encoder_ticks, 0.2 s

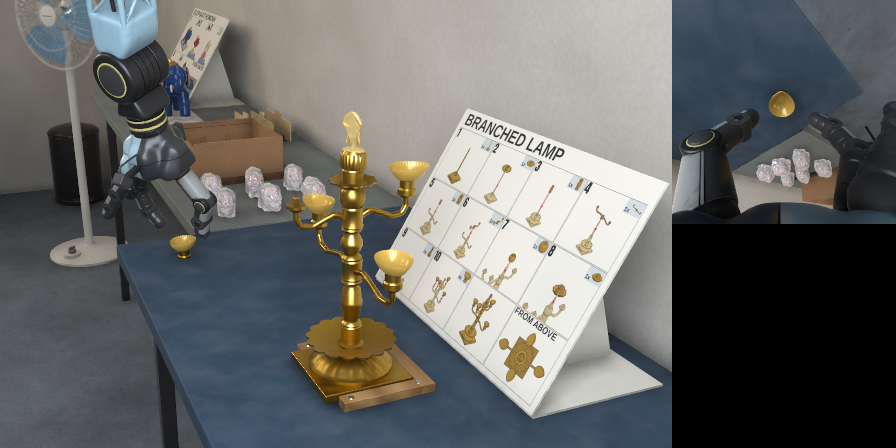R joints -29 47 16 116 -88 12 -4, 553 441 66, 24 19 -95, -62 78 0, 66, tips 0 -46 176, 30 124 157, 0 44 178, -30 125 157. Torso joints 573. Base. Camera 293 -820 522, 37 86 -34, 92 -39 1
1720,2582,2233,3363,1052,2180,1998,66,0,-46,176,30,124,157,0,44,178,-30,125,157,573,0,0,2048

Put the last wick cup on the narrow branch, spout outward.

1719,2584,2231,3361,1047,2179,2002,65,0,-44,176,30,124,157,0,42,178,-30,125,157,573,0,0,2048
